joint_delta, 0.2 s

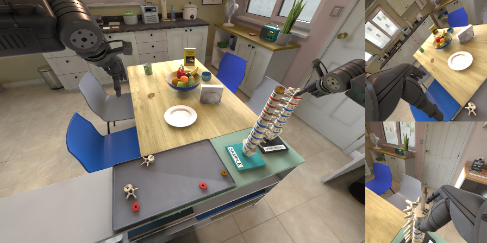R joints 87 81 -82 86 56 -60 94, 573 -569 334, 51 18 -84, 34 -94 0, 29, tips 12 11 105, 12 67 105, 6 37 57, -9 34 49, -19 35 45. L joints 132 35 -115 101 90 -67 65, 556 119 435, 0 0 -100, -100 0 0, 81, tips 13 10 103, 18 -89 104, 3 -90 105, -11 -90 102, -24 -88 86. Torso joints 739. Base. Head -8 44. Camera 135 -13 663, 71 -10 -70, -14 -99 0

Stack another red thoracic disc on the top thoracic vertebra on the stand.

R517501514497518482468501t500500500i501500500m500499504r500500502l501499502 B500500500 E500500
